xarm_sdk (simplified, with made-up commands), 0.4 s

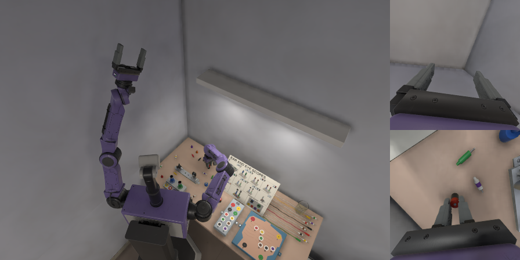R 612 -225 41, 0 0 -100, -72 69 0, 20. L 340 89 1160, 36 -32 87, 69 -54 -48, 94. Base. Camera -432 -293 1577, 67 12 -73, 16 -99 -1
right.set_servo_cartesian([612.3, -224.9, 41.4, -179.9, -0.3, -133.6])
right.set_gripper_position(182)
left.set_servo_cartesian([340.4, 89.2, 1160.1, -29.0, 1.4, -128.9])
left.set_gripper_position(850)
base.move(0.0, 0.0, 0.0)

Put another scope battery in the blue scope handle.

right.set_servo_cartesian([599.7, -207.8, 85.6, -179.9, -0.3, -133.6])
right.set_gripper_position(1)
left.set_servo_cartesian([340.4, 89.2, 1160.0, -29.0, 1.4, -128.9])
